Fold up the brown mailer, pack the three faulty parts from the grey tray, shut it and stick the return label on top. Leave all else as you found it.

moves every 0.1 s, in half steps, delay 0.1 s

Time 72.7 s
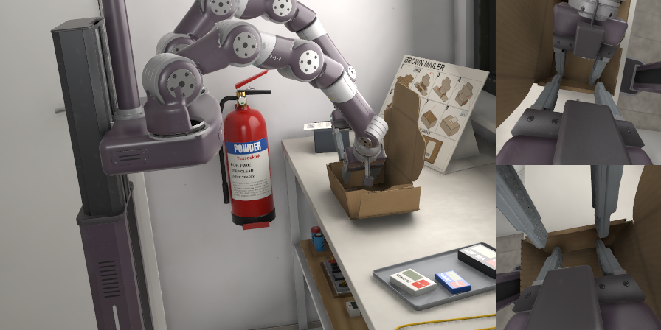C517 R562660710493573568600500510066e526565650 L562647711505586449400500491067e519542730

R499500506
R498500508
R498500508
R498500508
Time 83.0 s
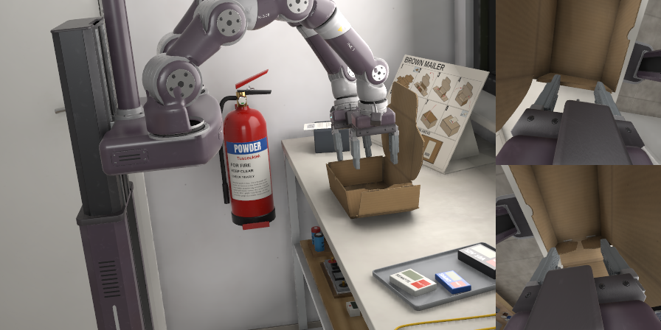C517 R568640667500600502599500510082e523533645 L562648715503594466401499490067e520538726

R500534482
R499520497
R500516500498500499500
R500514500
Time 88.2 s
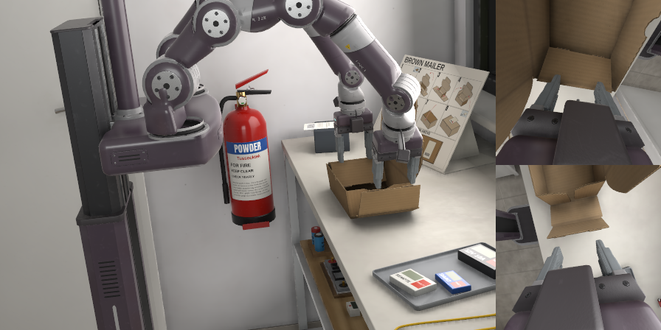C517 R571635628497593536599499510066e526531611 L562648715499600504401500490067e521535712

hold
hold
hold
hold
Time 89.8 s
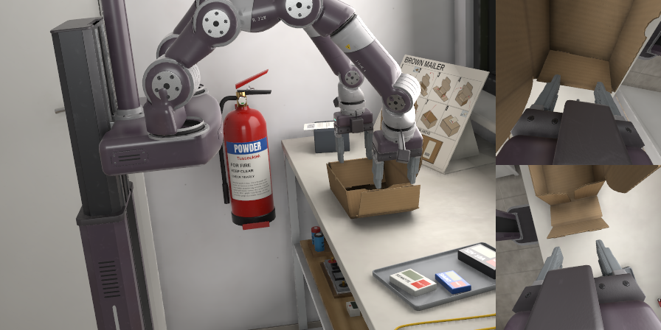C517 R571636628497593536599499510066e526531611 L562649715499600504401500490067e521535712

hold
R495492555
R490484611504500502500
R486484636513500502500 L497516501
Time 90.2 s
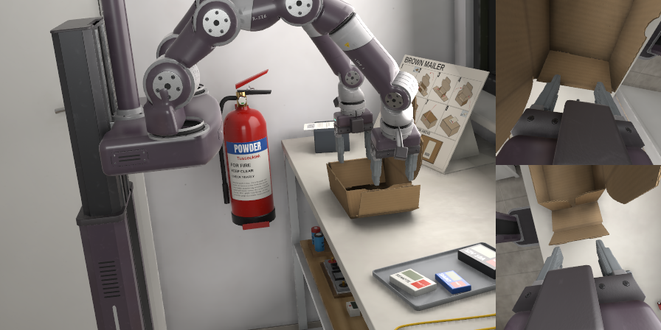C517 R570635635497593536599499510066e526530613 L562649715499600504401500490067e521535712

R486488638521500502500
R488496637528500503500
R488504637530500503500
R488510637530500502500
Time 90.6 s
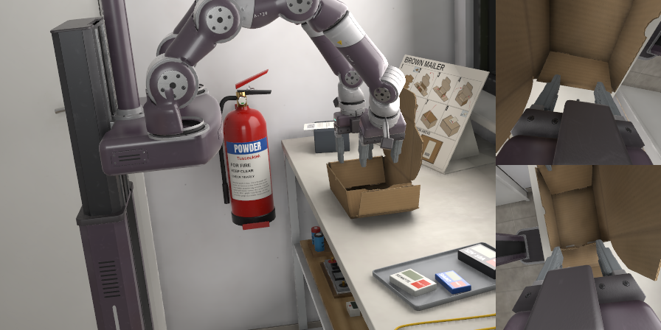C517 R567633664495587550600500510066e525530626 L562649715499600504401500490067e521535712

R487512634529500501500
R487522634526500502500
R488536628524500501500
R491570600515500501500
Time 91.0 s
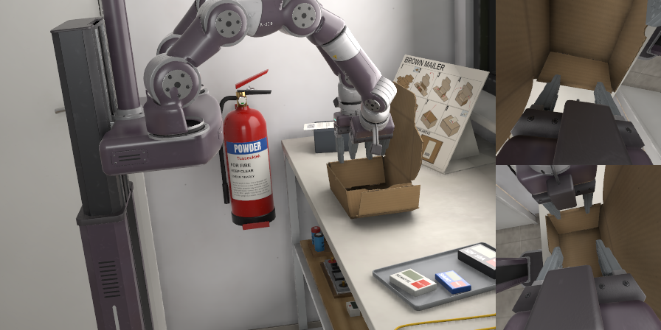C517 R565637692494576564600500510066e526539637 L562649715499600504401500490067e521535712

R494596571507500499500 L497516501496500498500
R496584545 L496516498486500497500
R497556528 L496516498470502497500
R499536515 L496516500462500495500
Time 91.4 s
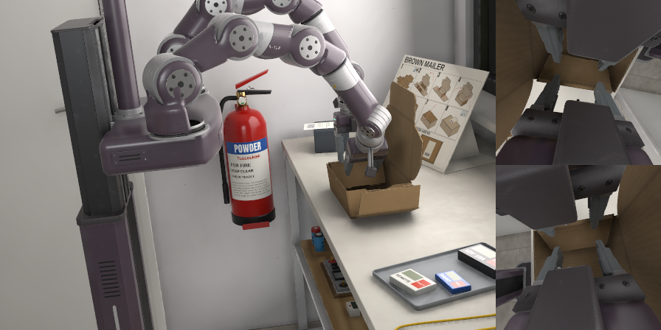C517 R563653706493573568599500511066e527557647 L562648714500600497401500490067e521535714

R500532509 L496516500462500495500
R501528507e505524507 L496516500460500496500e498520530
R501524507 L496514498460500496500
R499520506 L496514498462500495500
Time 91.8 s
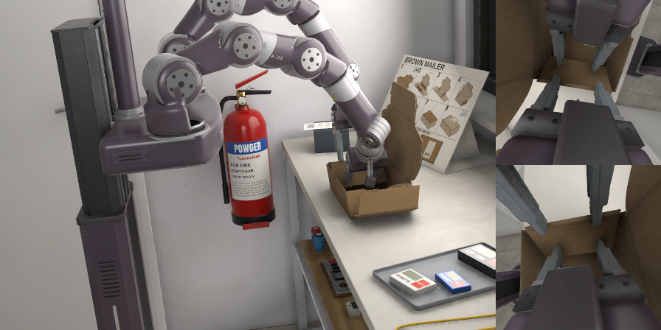C517 R563660708494573568599499510066e527564648 L562648715502595470400499491067e521536723

R497516505 L496514498467498495500
R498510504 L496514498479498497500
hold
hold
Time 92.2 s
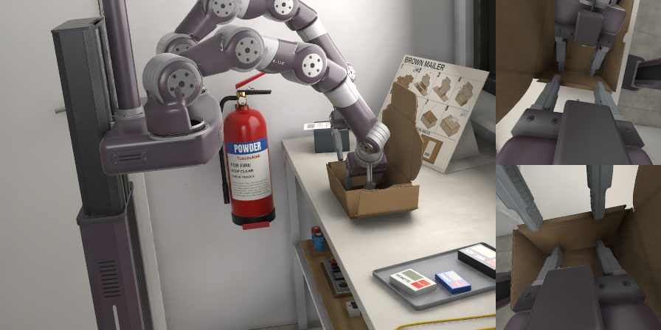C517 R563663709494573568599499510066e527567649 L562648715504587452400500490067e520541731

hold
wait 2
R498498499
hold
hold
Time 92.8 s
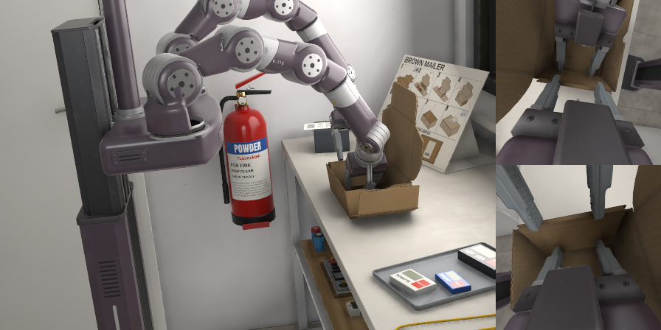C517 R563663709494573568599499510066e527567649 L562648715504587452400499490067e520541732

hold
R500500504 L496516494
R498500508
R497500510 L497516492
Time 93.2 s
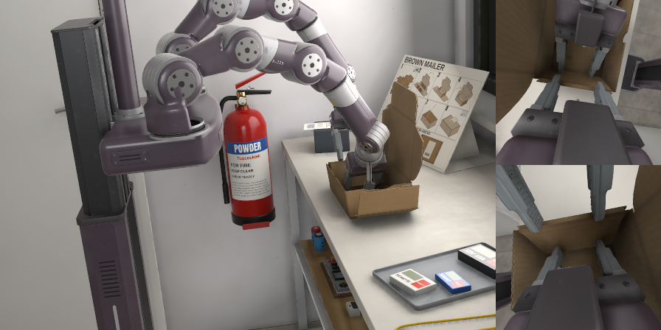C517 R563663709494573568599499510066e527567649 L562648715504587452400499490067e520541732

R499500511 L495516491
R499500511
R497498510
R497498510
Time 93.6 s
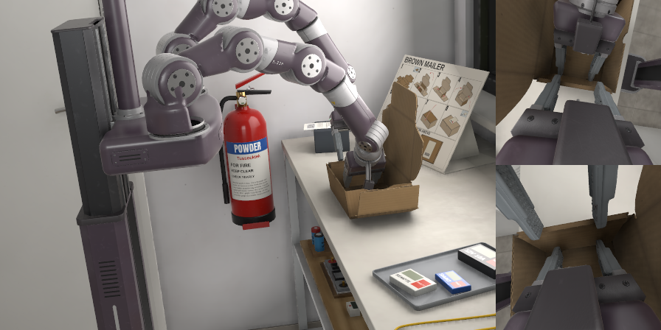C517 R563663711494573568600499510066e527568650 L562648714504588452400499490067e520541731

R497498510
hold
hold
hold
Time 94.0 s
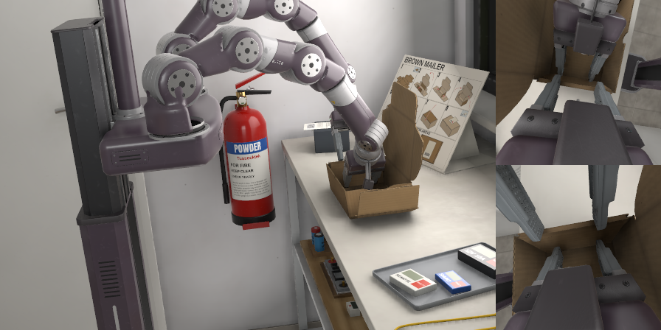C517 R563663711494573568600499510066e527567651 L562648714504588452400499490067e520541731

R498500508502500501500
hold
hold
R498498508 L496516494495500497500
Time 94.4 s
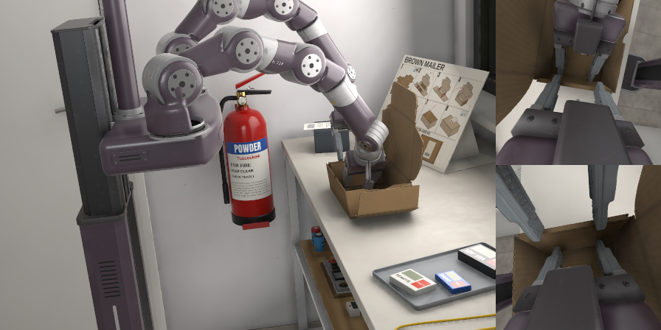C517 R563663711494573568600500510066e527568651 L562648714504588452401499490067e520541731

R498496508 L496516494490500497500
R497496510 L496518494490500497500
R498496513 L497518492491500496500
hold
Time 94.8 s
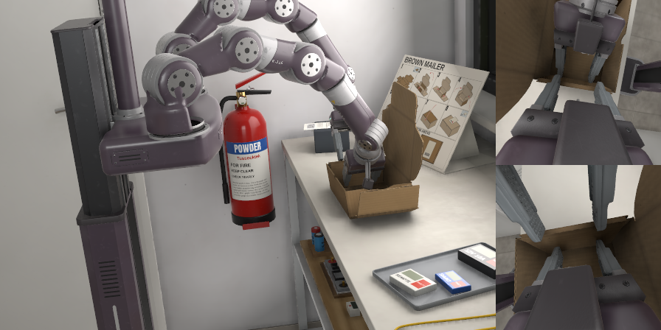C517 R563662712494573568600500510066e527567651 L562648715505585448400499490067e520543733

R498498513
R497498514 L497520492499500497500
R499498515
R499498515
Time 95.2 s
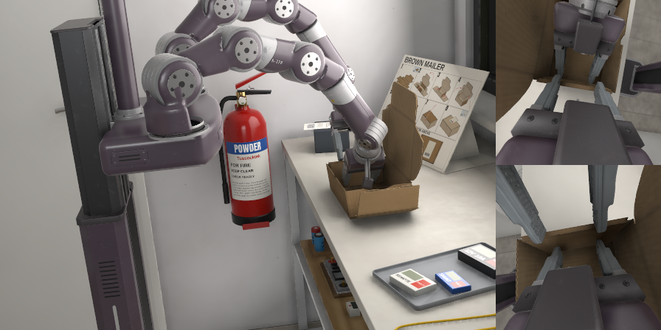C517 R563661712494573568600500510066e527567651 L562648715505584446400499490067e520543734

hold
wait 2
R498500513
R499500515 L496522489
hold
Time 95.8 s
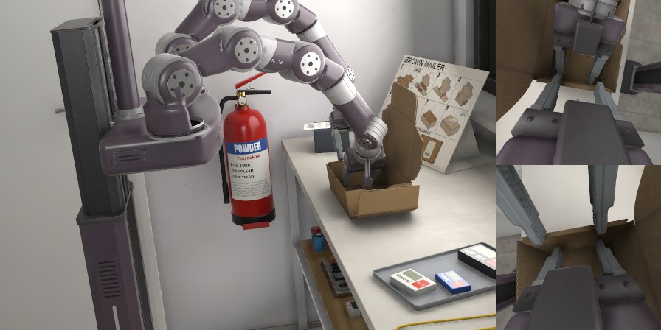C517 R563661712494573568600500510066e527567652 L562648715505584446400499490067e520544734

R498498517
hold
hold
hold
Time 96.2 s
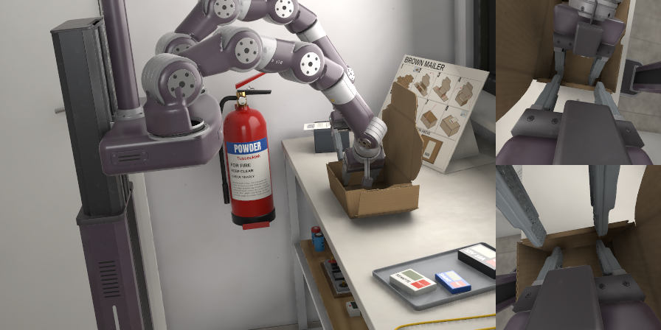C517 R562661713494573568600500510066e526567652 L562648715505584446400499490067e520543734

hold
R500498513 L496522489513500500500
L496524489530500502500
R500500513 L496526489541500502500
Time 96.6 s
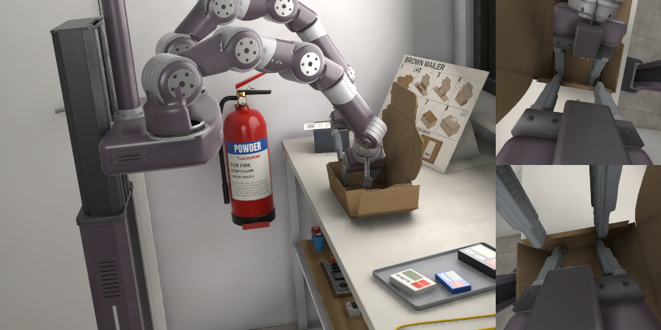C517 R562661713494574567600500510066e526567652 L562648715504588452401499490067e520542732

L495526491543500503500
R500502513 L495528491545500504500
R500504513 L495528493545500504500
L495528493538500503500
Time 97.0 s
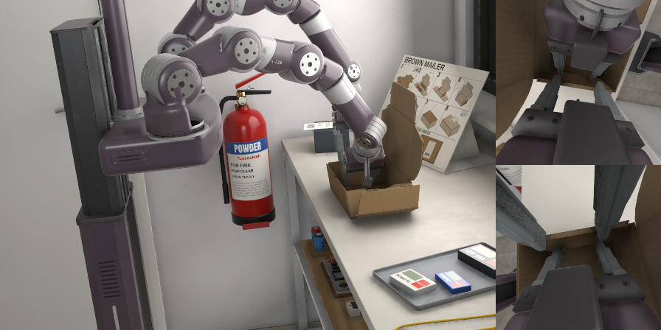C517 R562662713494574567600499510066e526567652 L562648715501599484401499490067e521536721

R500504513 L495528493530500502500
L496528496518500500500
hold
hold
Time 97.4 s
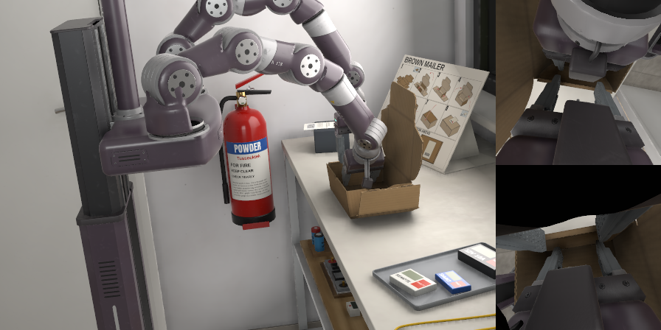C517 R562662713493574567599500510066e526568652 L562649715499600505401500490067e522535712

hold
hold
hold
hold
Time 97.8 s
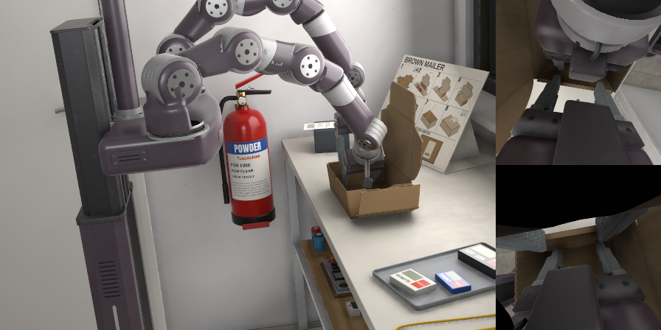C517 R562662713493573568599499510066e526568652 L562649714499600505401500490067e522535712

R502478487 L495522497
R503456462 L495518497
R505438431500500500500
R505426413
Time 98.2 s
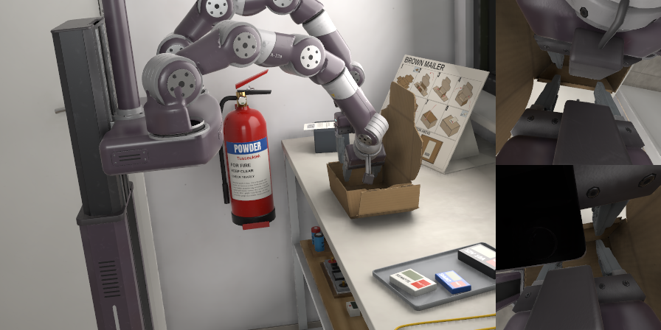C517 R563657708494573568600499510066e527563650 L562649714499600504401500490067e522535712

R504422406
R505422404496498500500
R504428402488498501500
R506436398482500500500
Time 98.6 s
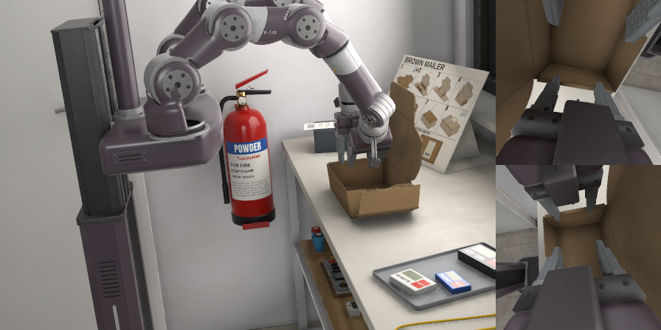C517 R564641689494574567599499510066e527546638 L562649714499600504401500490067e522535712

R509452391480500499500
R512466385479500498500
R514478382478498500500
R515484378478498500500
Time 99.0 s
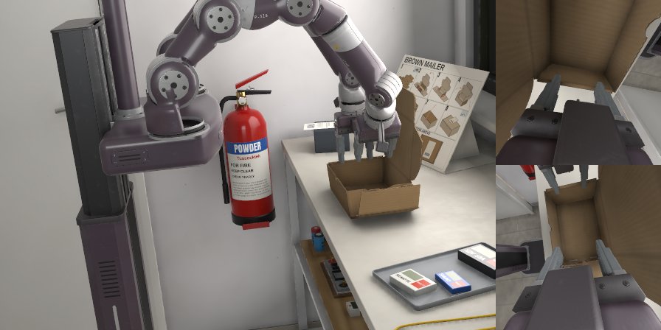C517 R567631666496583556600499510066e525532628 L562649714499600504401500490067e522535712

R514496377478500500500
R511506378479500498500
R510518380479500498500
R510526389479500498500
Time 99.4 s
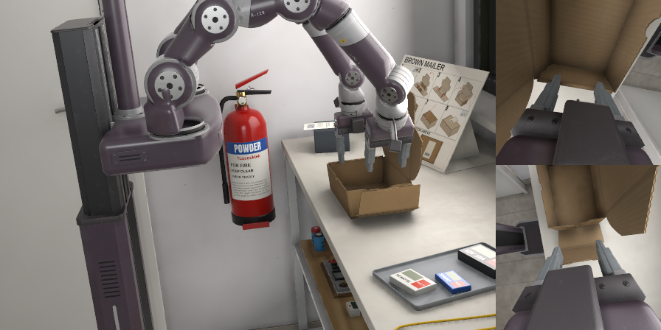C517 R570631641496590543599499510066e524529617 L562649714499600504401500490067e522535712

R508520430
R503508470494500499500
hold
hold
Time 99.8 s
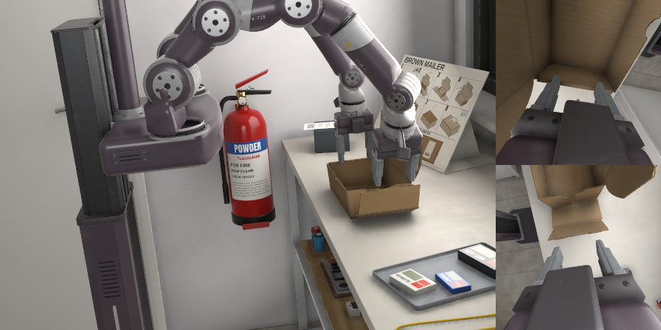C517 R571634629497593537599499511066e525531611 L562649714499600504401500490067e522534712

R498544499
R499586502
R498606517
R497594534
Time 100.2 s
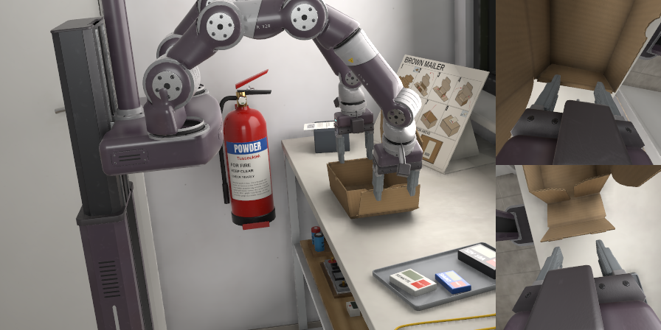C517 R571646630496593536599500511066e528537611 L562649714499600504401500490067e522535712

R494552544511500501500
R494502544520502501500
R495468547516502499500
R494456553507500499500
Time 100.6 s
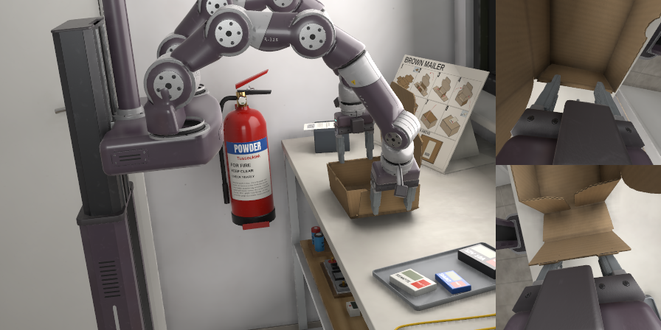C517 R570653638496590544600500510066e531547613 L562649714499600504401500490067e522534712

R495458564
R493466572
R491478576
R493490572e501490543 Le502512501
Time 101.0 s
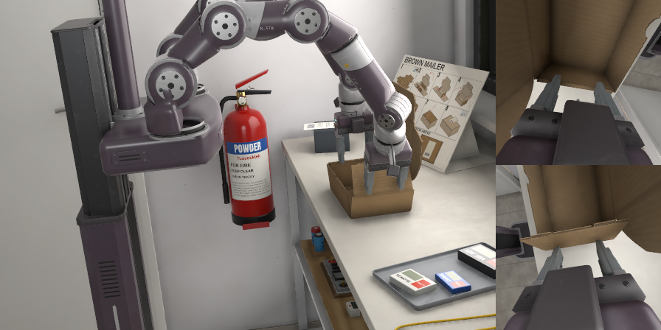C517 R569646652496589545599499510066e529540620 L562649714499600504401500490067e522535712

R495504551
R497514525
R498518508500500500500
R500516504498500499500
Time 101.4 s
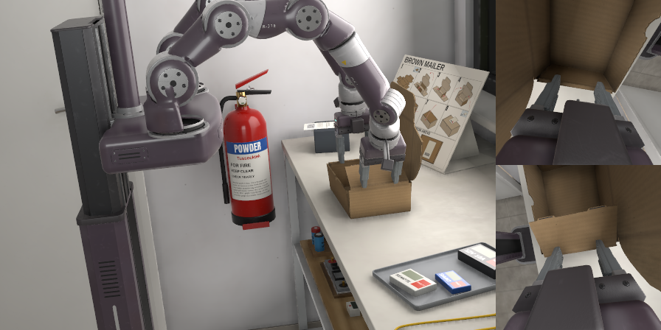C517 R568646661496589545599500510066e529540627 L562649714499600504401500490067e522535712

R498518504496500500500
R498522504494500499500
L495518497498500499500
hold
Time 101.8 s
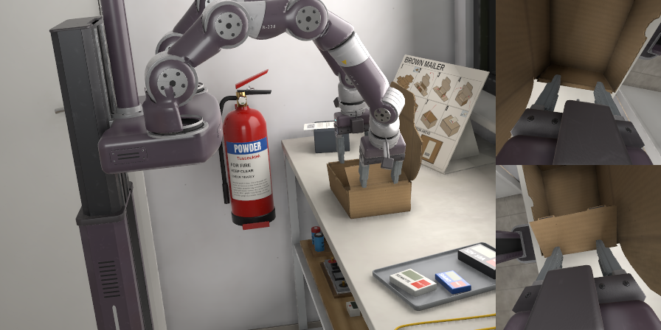C517 R568646662495590543599500510066e529540628 L562649714500600504401500490066e522535712

hold
R500522500 L496514500
R499522502498502499500 L496510500
R498524504 L495504502
R498524504 L496490498498500499500
R498524504 L497458483494500499500
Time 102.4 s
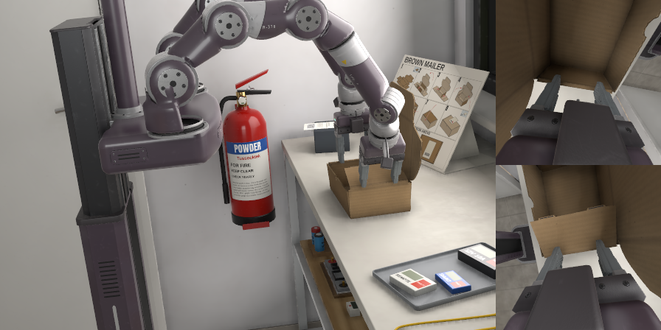C517 R568646662495590543599500510066e529540629 L562648714500600504401500490067e522535712

L503430462485500499500
L508446430466500497500
L511474401448500497500
L514492386438502494500
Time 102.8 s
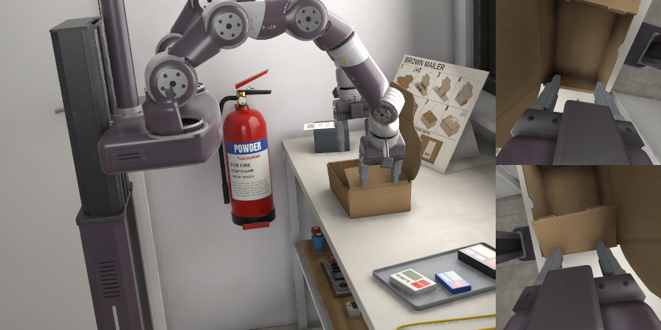C517 R568647662495590543599500510066e529540629 L562638704502599487401500490067e518527712

L516498385434502494500
L515512389434500494500
L516528396436500493500
L514560422454500493500
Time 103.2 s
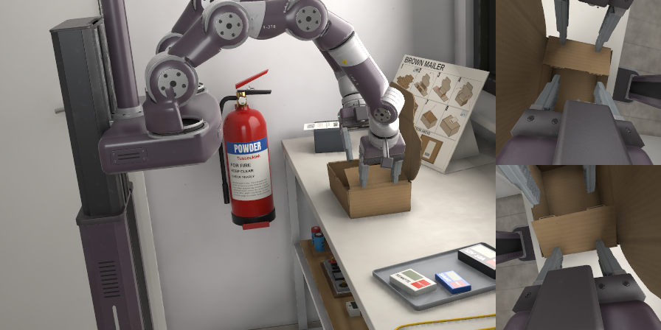C517 R568647662495590543599500510066e529540629 L565639680505584446400499490067e520534712

R498524504499502497500 L509584451471500495500
R497524516505502498500 L507580454
R498524517509502500500 L507560459
R498524504512502499500 L504538478
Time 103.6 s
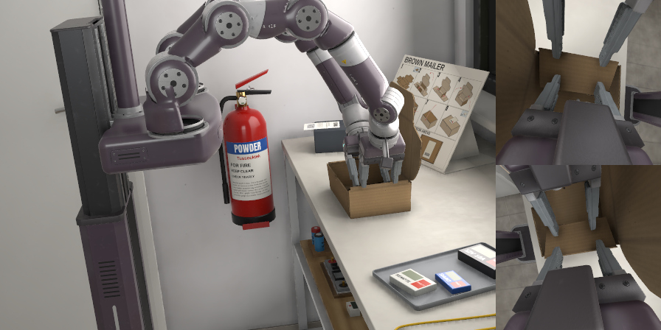C517 R568647662495590544599500510066e529540629 L566654671506574433400500491067e524552711

R500524500512502499500 L502530487
R500522500509502500500 L502528492
R500520500507502499500 L503526495
L503524495
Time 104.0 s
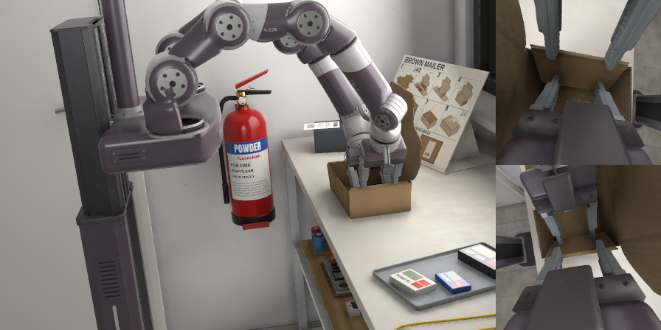C517 R568647663495586550600500510066e530542627 L566660668506573432400500491067e525559709

L501520494
R500520500499500497500 L501512494
hold
hold
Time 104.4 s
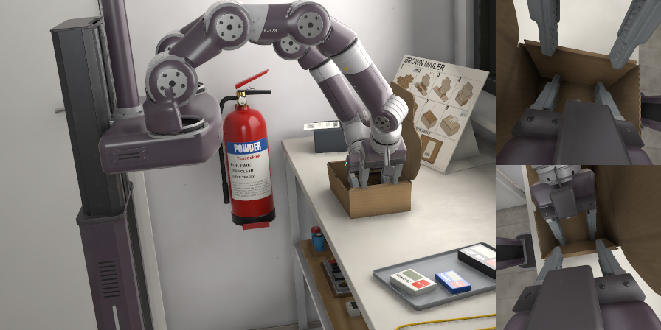C517 R568647663494585552600501510066e530543626 L566663667507573432400500491067e525563709

hold
L501500494
L501500489
R499520497501500498500 L502500487
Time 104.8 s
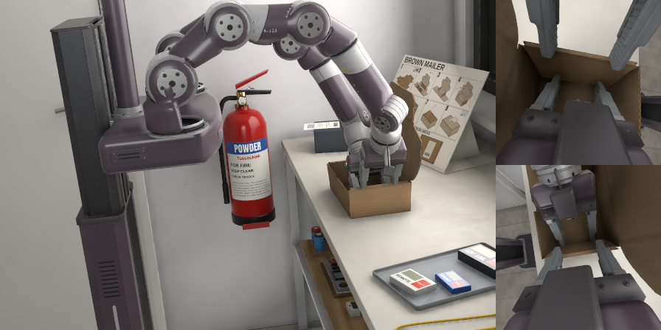C517 R568647663494585552600501510066e530543626 L567663667507573432400500490067e525563708

R499520497504500497500 L502500487
R498520499504500497500 L502500487
R499520502504500497500 L502500487
L501498489
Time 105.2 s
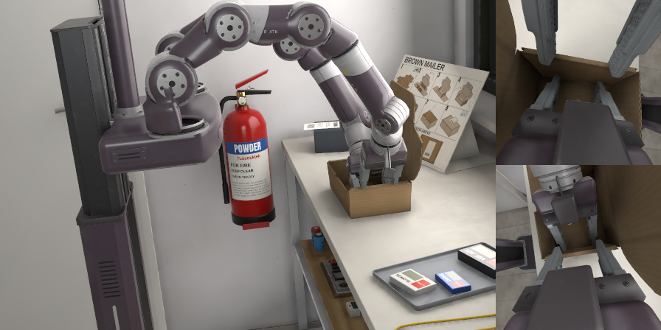C517 R568647663494584554600501510066e530544625 L567663664507573432400500490067e525563707

L503498490
L503498490
L502498487
hold
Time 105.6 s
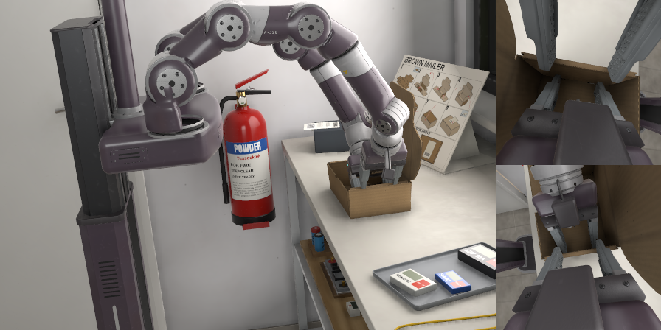C517 R568647663494583555600501510066e530544625 L567663664507574433400500490067e525563706

hold
hold
R496522503482500496500
R496524503464500496500
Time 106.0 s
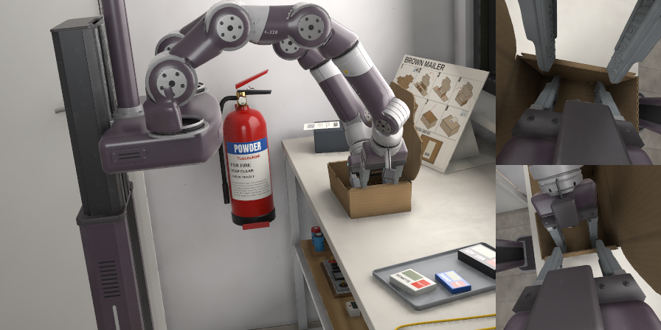C517 R568647663494584554600501510066e530544625 L567663663507574433400500490067e525562706

R495526502453500495500
R495526502452500494500
R495528502453500495500
R494528499455500496500 L502504492
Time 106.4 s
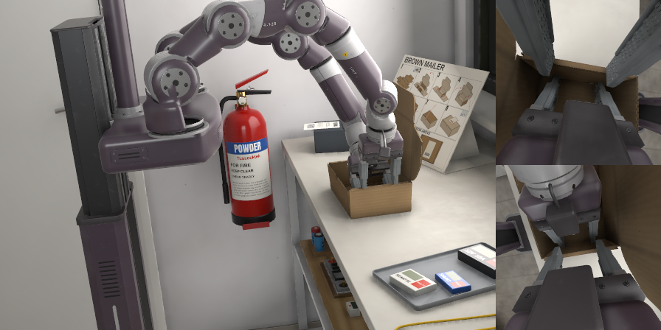C517 R568648663497597523600500510066e528539635 L567662663507574433400500490067e525562706

R495528497461500494500
R495528497469500496500
R495526497483500498500
hold
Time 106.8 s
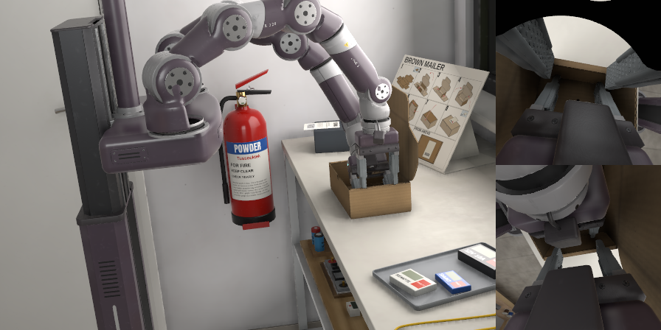C517 R568649663500600497600500509066e526539645 L567663663507574433400500490067e525563706

hold
R496500496 L499478511
R496476496 L498454535
R495448497 L491434567
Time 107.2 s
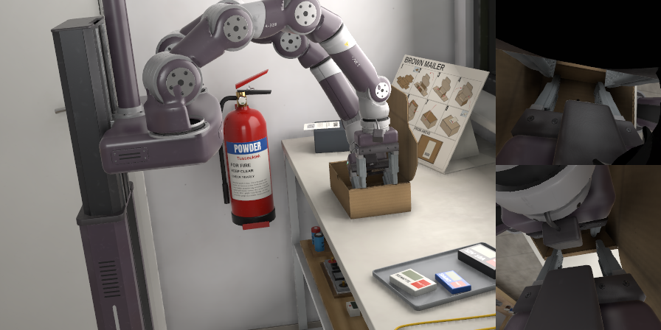C517 R568648663500600496600501509066e526539646 L567660665507573432400500490067e525561706

R494430499 L483420588
R493426496 L481416598
R492430489 L482418596501500503500
R488436479500504500500 L479424592505488507500
